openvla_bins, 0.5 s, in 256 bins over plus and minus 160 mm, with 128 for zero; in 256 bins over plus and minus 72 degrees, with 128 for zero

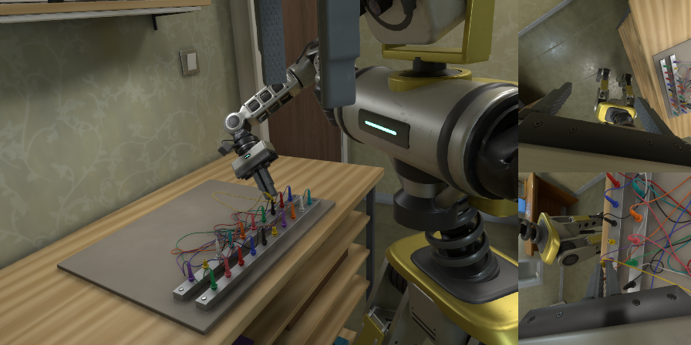R 27 51 987, 40 84 -36, -74 53 41, 6. L 31 -72 302, 10 93 36, -29 -32 90, 110. Base. Camera 1312, -10 -93 -36

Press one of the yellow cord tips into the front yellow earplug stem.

130 157 94 100 75 165 0 128 128 128 128 128 128 255 128 128 128
